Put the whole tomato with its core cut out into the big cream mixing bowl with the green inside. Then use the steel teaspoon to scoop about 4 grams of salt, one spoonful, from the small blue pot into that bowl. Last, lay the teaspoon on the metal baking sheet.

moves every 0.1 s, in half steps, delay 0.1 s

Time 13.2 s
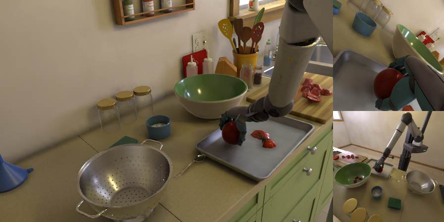C528 R549632451487597521450476583071t516502624i521587625m504588625r488584622l473584609e566511378

R491404519504508501500e509442459
R486392530504510501500e514440456
R482388542504512503500e517448460
R476394555504512503500e516462470
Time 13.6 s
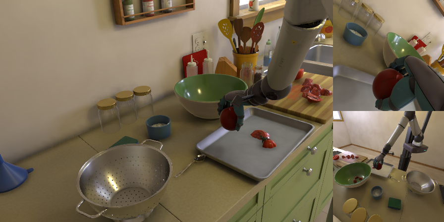C528 R547617454488597523454474585071t516502624i521587625m504588625r488584622l473584609e567501371

R470402568504512503500e519478483
R466418575504512501500e525496498
R466436577504510501500e530512516
R465450579504510501500e524524527
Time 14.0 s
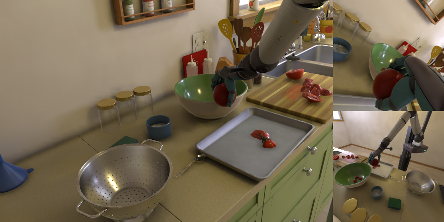C528 R542600466488596525461472587071t516502624i521587625m504588625r488584622l473584609e571496367

R467464581506510503500e481536529
R466476585506512503500e428546526
R462490587504512501500
R454500595504512501500
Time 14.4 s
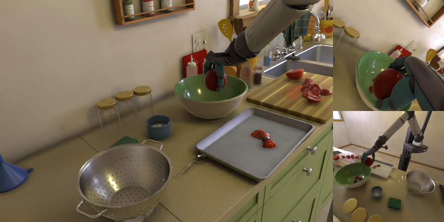C528 R537593481489595528467469589071t516502624i521587625m504588625r488584622l473584609e568502372

R455514593506512501500
R458526584506512501500
R468530563506510501500r500497500
R479528537504508501500
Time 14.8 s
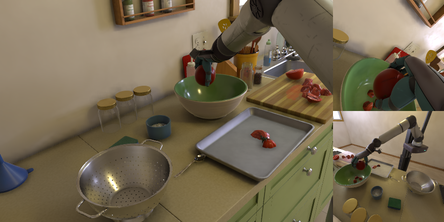C528 R529595498491595531473467591071t516502624i521587625m504588625r488584622l473584609e550519378

R491520517
Rt499515500
hold
hold
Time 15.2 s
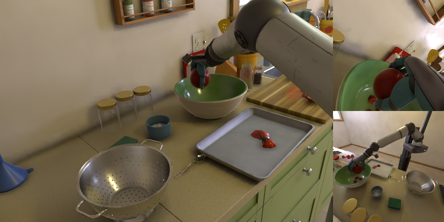C528 R526600504492594533476466591071t516502624i521587625m504588625r487584622l473584609e545528380

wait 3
R507496497
hold
R507496497
hold
